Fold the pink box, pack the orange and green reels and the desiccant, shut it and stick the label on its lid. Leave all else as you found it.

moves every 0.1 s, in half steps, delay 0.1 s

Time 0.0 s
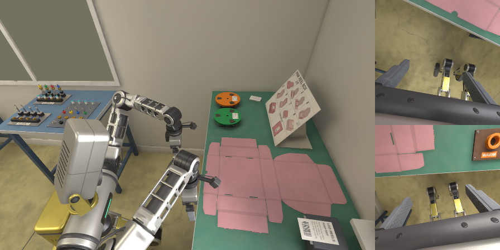C541 R492667341500600500501500400110e451625283 L476680412500600500501500400110e415626450

hold
R500496500 L500496500
R500488500e500488500 L500488500e500488500
R500476500e500476500 L500476500e500476500
R500466500e500466500 L500466500e500466500
R500458500e499460502 L500458500e500460500
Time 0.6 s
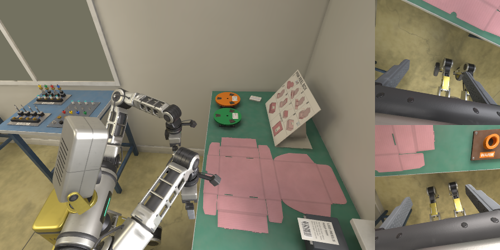C541 R492663341500600500501500400110e451623283 L476676412500600500501500400110e415623450

R500450500e499456504 L500450500e500456497
R500454500e500458503 L500454500e498458499
R499460502e500460500 L500460500e500460500
R500462500e501460498 L500462500e500460500
R500460500e501460498 L500460500e500460500
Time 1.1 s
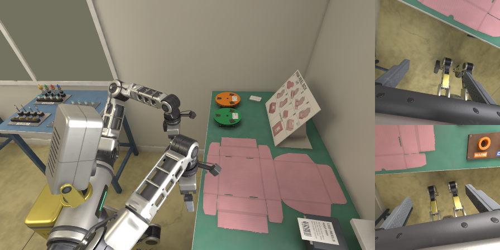C541 R492651341500600500501500400110e451611284 L476663412500600500501500400110e415612450

R500458500e500460500 L500458500e500460500
R500458500e500460500 L500458500e500460500
R500462500e500460500 L500462500e500460500
R500462500e500460500 L500462500e500460500
R500460500e500460500 L500460500e500460500
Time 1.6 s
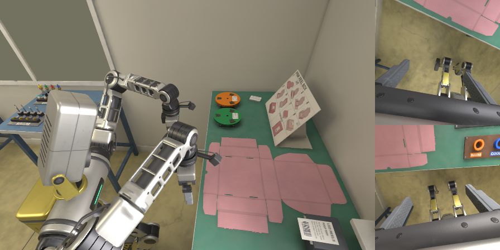C541 R492640341500600500501500400110e451600284 L476652412500600500501500400110e415601450

R500460500e500460500 L500460500e500460500
R500462500e500460500 L500462500e500460500
R500462500e500460500 L500462500e500460500
R500460500e500460500 L500460500e500460500
R500460500e500460500 L500460500e500460500
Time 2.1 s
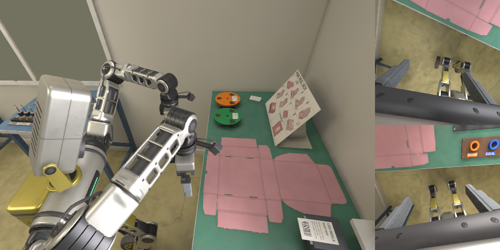C541 R492629341500600500501500400110e451589284 L476641412500600500501500400110e415590450

R500462500e501460498 L500462500e500460500
R500470500e501462496 L500470500e500462503
R500480500e501470496 L500480500e502472504
R500490500 L500490500e502486501
hold
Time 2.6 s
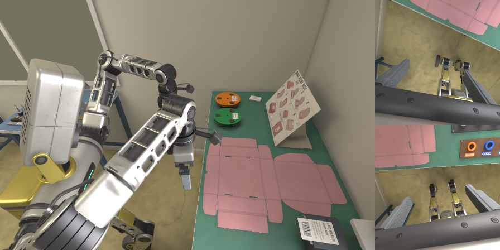C541 R492621341500600500501500400110e451579283 L476633412500600500501500400110e415580450

hold
hold
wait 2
L500500500 B500500504
B500500512
B500500522
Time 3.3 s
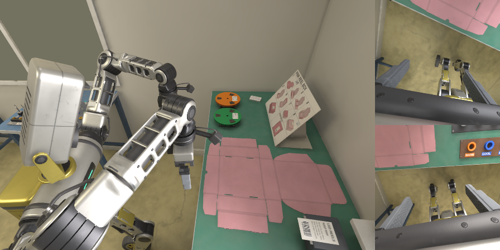C541 R492620341500600500501500400110e451578283 L476633412500600500501500400110e415579450

L499500502 B500500532
R500500503 B500500541
B500500549
L499500502 B500500556
B500500563
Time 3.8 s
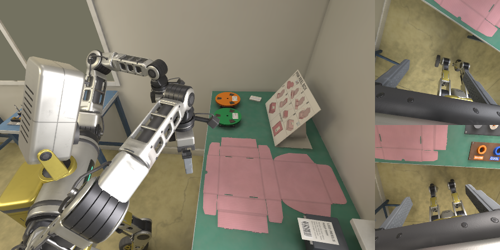C541 R492621356500600500514500401110e459579293 L466633424500600500514500401110e400579454

L499498502 B500500569
B500500573
B500500576
B500500579
B500500580
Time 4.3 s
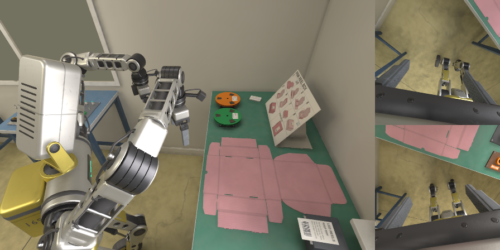C541 R484621384500600500540500408110e469579315 L441633443500600500540500408110e370580454

R499500502 B500500579
B500500576
B500500573
B500500570
B500500564
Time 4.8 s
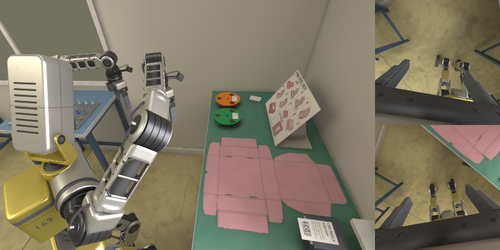C541 R468621412500600500565500424110e474579341 L409633456500600500565500424110e338580445

B500500557
R501498498 B500500550
B500500542
R501500498 B500500533
L503500500 B500500524
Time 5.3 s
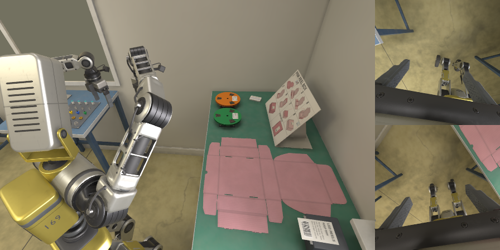C541 R451620428500600500580500440110e472578360 L385633458500600500580500440110e317580433

R503500500 B500500514
R503500500 L503500500 B501500505
B506500500
B515500499
B526500499
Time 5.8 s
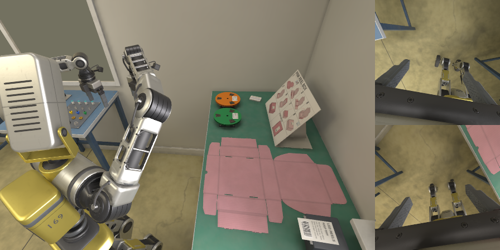C541 R448620431500600500583500444110e472579365 L380633459500600500583500444110e314579431

B535500499
B543500499
B550500499
B557500499
B561500498
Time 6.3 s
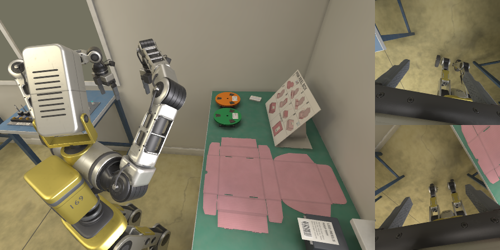C541 R460620448500600500582500443110e483579381 L392633476500600500582500443110e326579448

B565500498
B567500498
R500500500 B567500498
B566500498
B564500499
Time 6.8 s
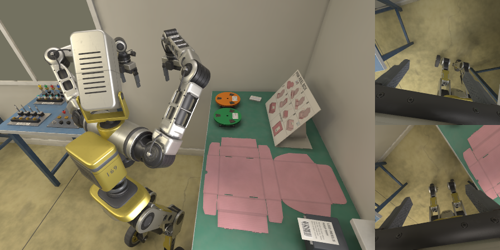C541 R481621477500600500582500443110e504579410 L414633505500600500582500443110e347579478

B561500499
B556500498
B550500498
B543500499
B535500499
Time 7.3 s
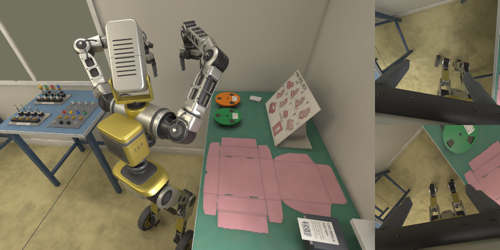C541 R500621504500600500582500442110e523579436 L433633532500600500582500442110e366579505

B526499499
B516500500
B507500500
B501500496
B499500488
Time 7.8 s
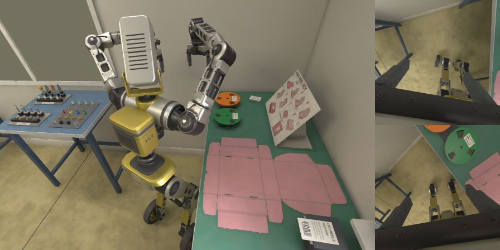C541 R508621514500600500581500442110e530579446 L441633542500600500581500442110e374579515

B499500479
B500500470
B501500461
R501500498 L503500500 B501500454
B500500447
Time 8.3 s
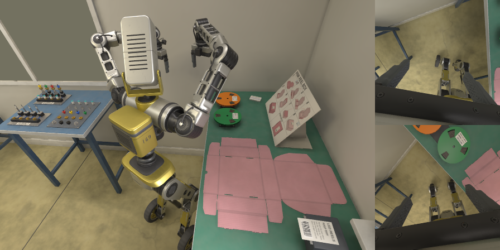C541 R515620507500600500576500435110e531579438 L451633542500600500576500435110e382579521

R501500498 B500500440
B500500434
B500500429
R501500498 B500500425
L501500498 B500500423
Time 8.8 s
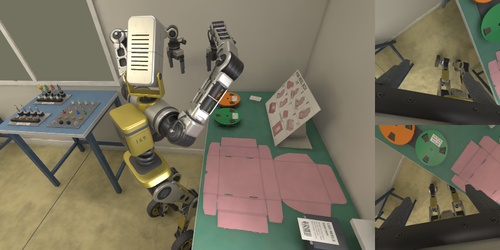C541 R532621487500600500558500419110e532579416 L478633536500600500558500419110e406579532

B500500421
B500500420
B500500420
B500500421
B500500423
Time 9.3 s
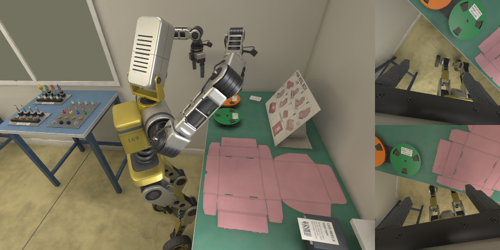C541 R546620457500600500531500405110e525578389 L510633520500600500531500405110e440579538

B500500427
B500500431
B500500436
L499500502 B500500442
B500500449
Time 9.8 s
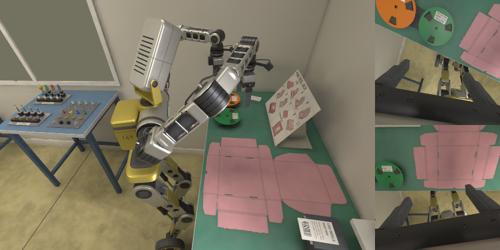C541 R551620428500600500504500400110e511579368 L533633498500600500504500400110e470579535

R500500503 B500500457
B500500465
B500500473
L499500502 B500500482
B500500491
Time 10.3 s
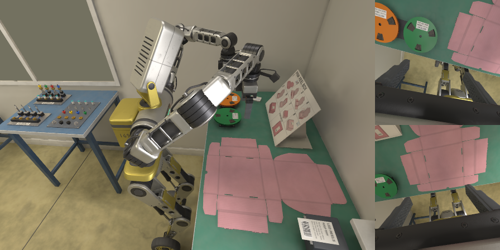C541 R549620411500600500488500401110e501579359 L543633483500600500489500401110e487579529

R500500503 L500500503
hold
hold
hold
R500500500500498500500 L500502500498500499500
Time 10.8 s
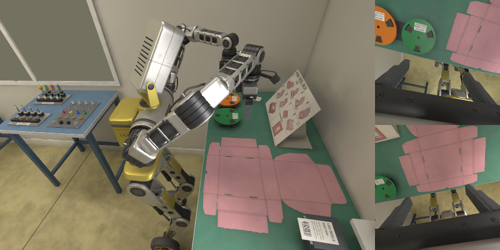C541 R549620410500600500487500401110e500579358 L543633482500600500487500401110e488579529

R497500497499492502500 L500518497490498496500
R493500496499484502500 L502534494478496494500
R487498491499478502500 L505546494471496493500
R478498483497474503500 L507550492465494491500
R466498472496472502500 L508550491464494490500
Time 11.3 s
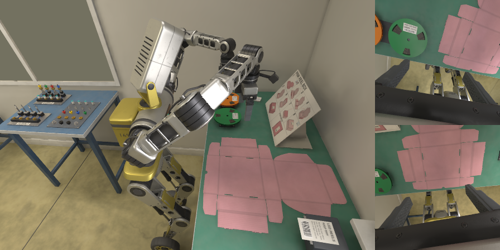C541 R547620408499600499500499400110e500579356 L544641481505598483489484402110e487586535

R457498467496472502500 L509548492464494490500
R448498459496472502500 L512546492465494491500
R440500453495474503500e467494444 L512544492464494492500
R439504449495476503500e462496443 L515540492464494490500
R438506446496478502500e462502440 L517536493464494490500
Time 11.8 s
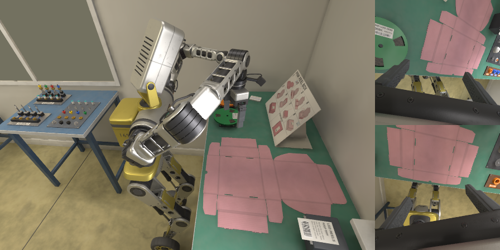C541 R533620397498600494526495404110e494578344 L547654479515586451492452413110e482607548

R440510444496480502500e462508440 L517536493465494491500
R443512444494482500489e461512442 L518534492465492491500
R447516443494482500500e462516443 L519530490464492490500
R449522440494484500479e461520442 L521528492464494490500
R456530438494486500500e461528444 L522528490465494491500
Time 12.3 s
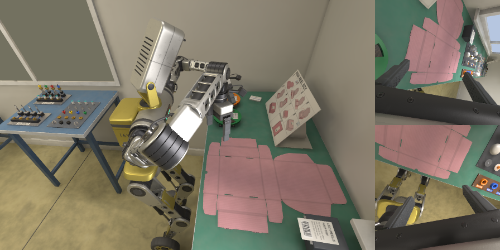C541 R517624382500599490544491411084e483580327 L552663476526562426491426434110e476630553

R465536437493488499477e462534446 L522524487465494488490
R475542438494490498500e467538450 L525522487465492488500e495542496
R485548439494494498479e470542452 L529522483465492488460e499572489
R499554441494496498500e476544460 L535526469465492488460e507604474
R512558447494498498481e482542466 L540534455470492489460
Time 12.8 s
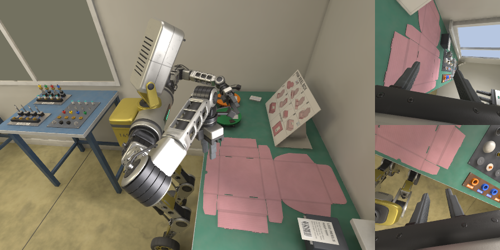C541 R510635364503599484552485416034e473590312 L559669472537531412485409461060e474644552

R524562452495500496500 L547544440488494492460
R533562457494502495485 L552550431508496497469
R539560462497504495500 L550548440524498500500
R543560466497504495500 L544546456534500503500
R548558470497506495500 L538542472539500505500
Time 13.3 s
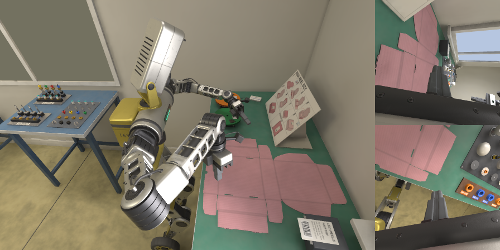C541 R518652352507598481550480416000e471601305 L572682456541531414482410459000e486663542

R551558475497506495500e518516500 L534538479540500506500
R554556478497508495500e523510504 L532534485539502507500
R557554478500510494500e526512507 L532532488537502506500
R557554481500510494500 L529532491537500506500
R557554481500510494500 L527530494537500506500
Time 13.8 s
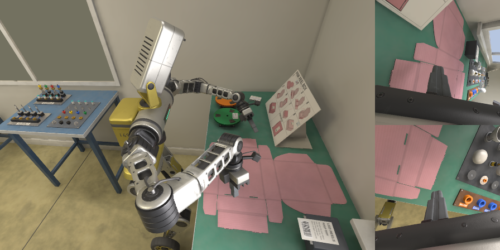C541 R533668345510597478542476413000e477606306 L581691451537562430486430430000e503660534

R558554482500510494500 L524526497537502506500
R560552483498512493500 L522526496537502506500
R560552486498514493500 L521526497539502505500
R562552488500514494500 L518524500539502505500
R562552488500514494500 L517522502537502506500
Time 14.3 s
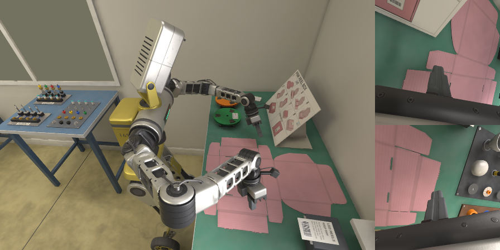C541 R549683341512596475530473409000e487611310 L588699450532584456487458410000e516658523

R562552488501516493500 L516520503537502506500
R560552489501520493500 L514520505537502506500
R559550491501522493500e542522534 L512520505537502506500
R556550491501524490500 L509518505537502506500
R550548491501526490500 L508516507536502505500
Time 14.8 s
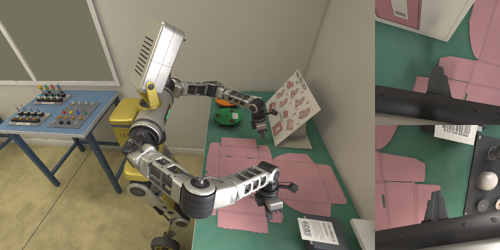C541 R566698337513596473512472405000e499618318 L592705451526596488487492401000e526654510

R541544493502526491500 L506514508536502505500
R530536497502526491500 L503514508536502505500
R517526499502522491500 L502510507531502504500
R507518498502516494500 L502508504524500503500
L500504503514500502500
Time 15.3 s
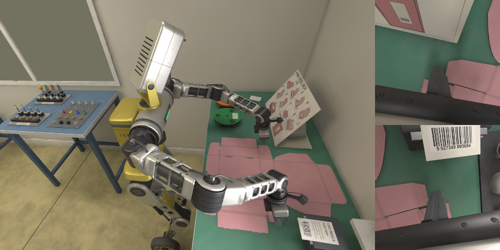C541 R574708336513595472487474404000e507626325 L593708453522596519485522404000e531652496

R500502500500504500500
hold
hold
R502520504 L498520496
R503536508 L499538492
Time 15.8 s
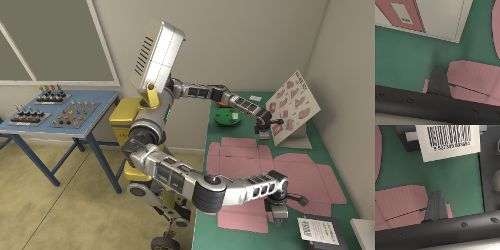C541 R574709336513595472484474405000e507627325 L593709453522595523485526405000e532651493

R504530511 L498532487
R504512514 L498512485
R503504518 L497504482
R503502518 L498500485499500502500
R502492513 L499492486
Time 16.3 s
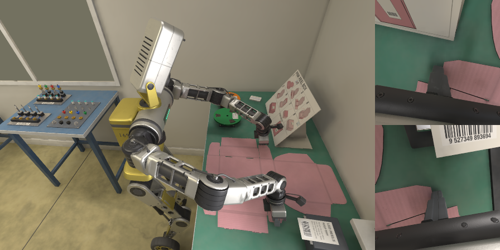C541 R575713339513595471484473405000e509630328 L593713451521595524485527405000e532654490

R502476515504498498500 L498474485
R503440524510498498500 L496438475492500501500e509470505
R503420530515498498500 L495420469485500502500e509462511
R502462507520498496500 L499462492479502503500
R497524473524500497500 L503522527475502504500
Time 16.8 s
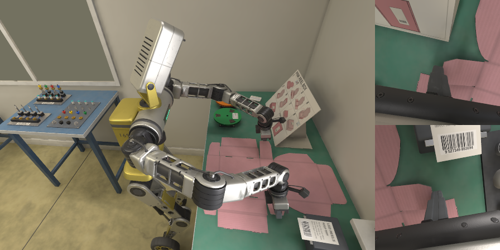C541 R576701342514596477485479403000e507624326 L592701447520596518485521403000e533649491

R495560466527500497500 L505560534472500505500
R498564485527500494500 L502564515473500503500
R499542504522500496500 L500544497476500503500
R502512515521500497500 L499512483479500503500
R504476522521500497500 L497476479480500504500
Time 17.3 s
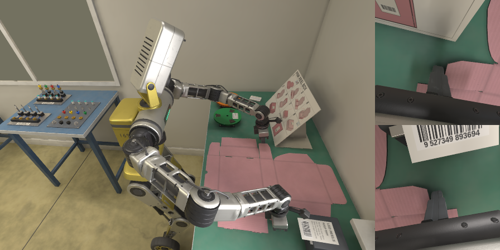C541 R575714338517598499485502401000e502632319 L593714451517598495484497401000e529656500

R504450525522500496500 L496450475479500503500
R507434543522500496500 L493434457477500501500
R510432565522500496500e500476497 L489432437478500504500
R514448590521498497500e512482513 L486448410478502504500
R517474605520498499500e526496525 L483474395480502504500
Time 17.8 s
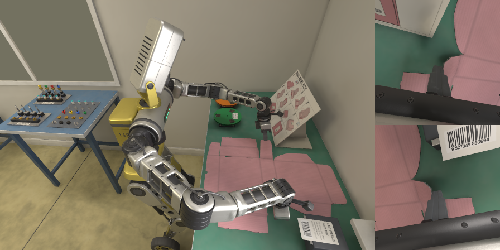C541 R577699349521596519485523404000e499629316 L591699440514596475485477404000e529653502

R517500605517500499500e529508531 L483500395485500502500
R515526601514500496500e534518538 L485524399486500501500
R514556590510500498500 L487556412e501522445
R510564567 L490566433
R505556539 L493556459
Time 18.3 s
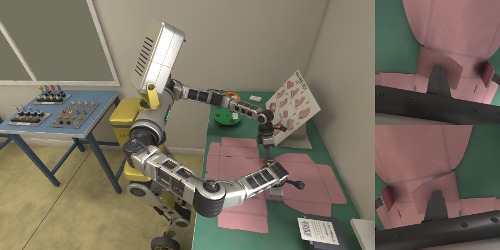C541 R581705375522593531485534407000e507632325 L587705414512593464485466407000e531657487

R503540521 L496538480
R502520507 L498520493
hold
hold
R500478500493500502500 L499478502504500501500
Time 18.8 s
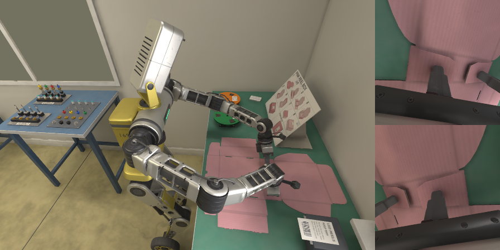C541 R581711379523592531485534407000e510636329 L586711410513593464485466407000e530660482

R500448494487500502500 L500446506511500499500
R497418482479500503500 L504418520521500497500
R492410466472500505500 L502410534528500495500
R481418462469500508500 L491418543531500498500
R462434461471500512500 L476434548531500501500
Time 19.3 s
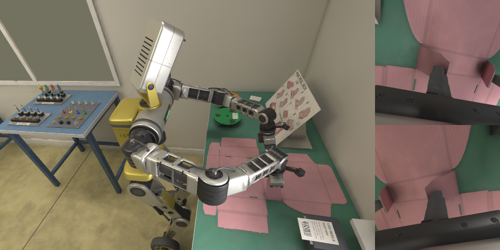C541 R580694374520597513484517403000e510625330 L586694415515597481485483403000e533651481

R434462463477500511500 L451460553527500502500
R411486467482500511500 L426488557520500504500e497496555
R403504468486500509500 L417506561516500506500e491504564
R404512467486500509500 L418514563516500506500
R405520462486500509500 L422520565516498506500e485506559
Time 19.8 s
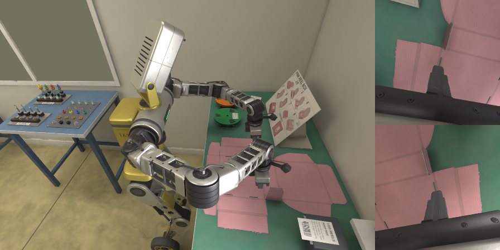C541 R559688365511599495484496401000e503615322 L570687430512599502485504401000e534646492

R408522462488500511500 L425524564515498508500e487492558
R408524462488502511500 L423524566515500508500e487478558
R408524462485502511500 L422524565516500506500e485472556
R408522459485500511500 L422526565516498506500e485474548
R410524461488500511500 L423526566515498508500
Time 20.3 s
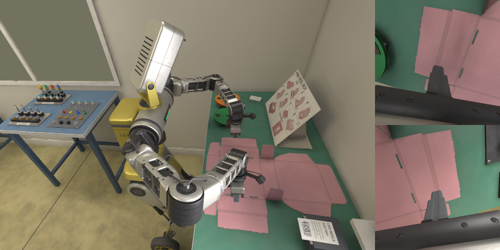C541 R534693354502598482484482403000e492614312 L549693448508598517485518403000e530643508

R410530463489500509500e457526467 L425530564513500506500
R413536469492502506500e454538468 L424538559510500504500
R422554480495502503500e461550471 L432554541
R437564493e479548484 L444564525
R466544499 L467544511
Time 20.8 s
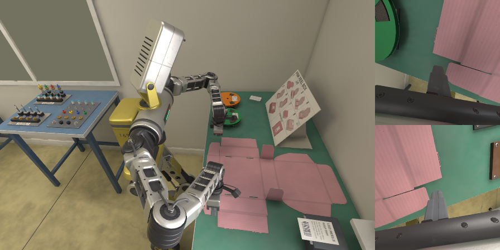C541 R511705346496597474485474405000e480622303 L529704463505597525485526405000e523645520

L489516504
R500500500
R500500500
R500504500 L500504500
R500522506e506518500 L500520494
R502536510e514532505 L499536489
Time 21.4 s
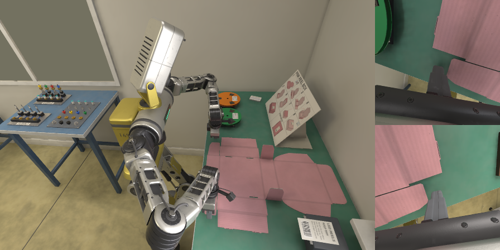C541 R508709346496597474485474405000e479626303 L526709464505597525485526405000e521648522

R504528514 L498530485
R502512515 L498514485
R504504517 L498502485500500500500
R504502517 L496500483
R504492514 L498490487
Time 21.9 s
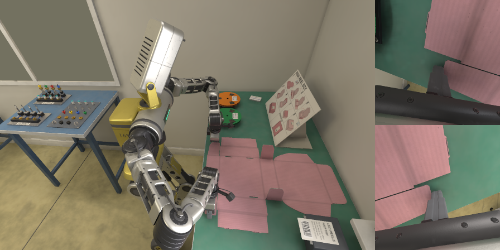C541 R508714349496596473485473405000e483630305 L526714461505596526485527405000e522651518

R502476515506498500500 L498474487496500502500
R503440524510498498500 L497440476490500502500
R505422528517500496500 L495422472485500502500
R500462506522500496500 L500464494477500501500
R497522473525500496500 L505522528476500503500
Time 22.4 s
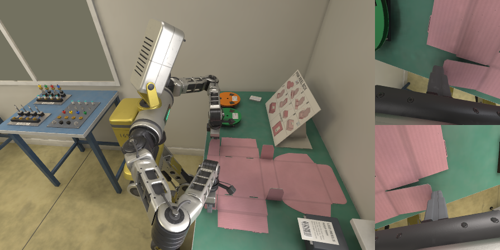C541 R509703352496597477485477404000e481626303 L525703458503597523485523404000e524647518

R495558469525500496500 L505556531473500503500
R498564485527500494500 L502564515472500505500
R500544503524500497500 L500544497476500503500
R502512515521500497500 L499512483479500503500e483496517
R504476522520500496500 L496476478479500503500
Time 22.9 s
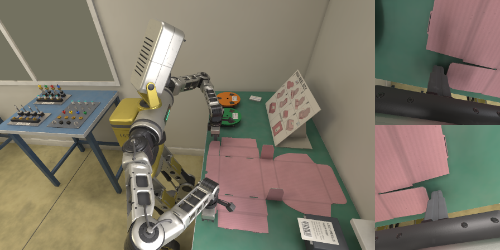C541 R508714348499600500484500401000e465631297 L526714462500600500485500401000e511650532

R506450527522500496500 L496450475479500503500
R507434543524500494500 L493436457478500504500
R508432563522500496500 L489434437476500503500
R513450588521500497500 L486448413476500503500
R518474604521500497500e568488517 L485472399480500504500
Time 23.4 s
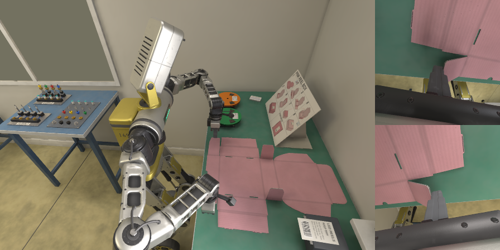C541 R509700357503598520485520403000e459629296 L524701453497598480485480403000e510645534

R517498605518500497500e584490523 L485498393483500504500e551526433
R516526600515500498500 L483524398486500501500e542534428
R514552587 L486554413492500501500e529544430
R510566567 L490566433
R506556542 L493558459
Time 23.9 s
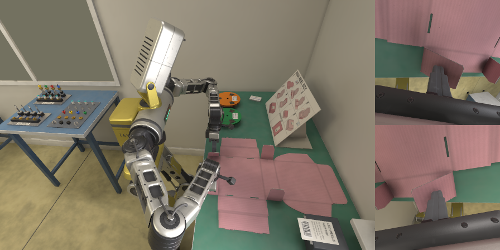C541 R514703384505594533486534407000e481629304 L520703426495594467486466407000e522654517

R504540520 L496540480
R502520507 L498520493
hold
hold
R501478496496500502500 L501476498504500501500
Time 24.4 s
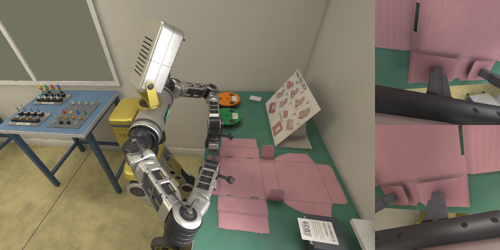C541 R515711389505594533485534407000e489634308 L519712420496594466486466407000e523659511

R502446489489498501500 L504444501511500499500
R500418476479498503500 L505418515521500497500
R495410466472500505500 L505410531528500495500
R493418459469500505500e505436510 L505418539531500495500e530432475
R499434459469502505500 L501434544531500495500
